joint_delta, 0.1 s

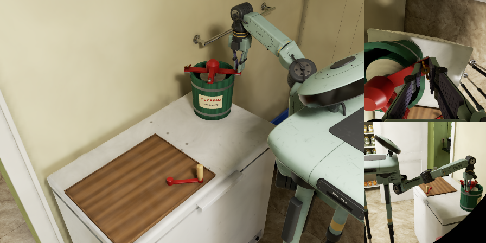R joints 55 120 -90 53 -65 107 74, 773 -255 240, 0 0 -100, -95 -31 0, 14. Torso joints 613. Base. Camera -250 749 1067, 65 -44 -62, -59 -81 -4

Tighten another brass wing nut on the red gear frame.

R497514469495527488800486 B500500500
